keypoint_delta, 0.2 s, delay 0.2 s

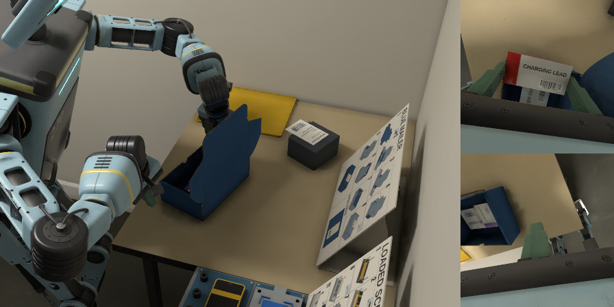R -205 991 1014, 15 97 21, -56 26 -79, 0. L -27 1010 1304, 10 96 27, 82 7 -57, 97. Base. Camera 1131, 0 64 77, 100 0 0

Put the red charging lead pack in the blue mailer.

R500499500500501500500501500 L471514436490500506506501494 B500500500
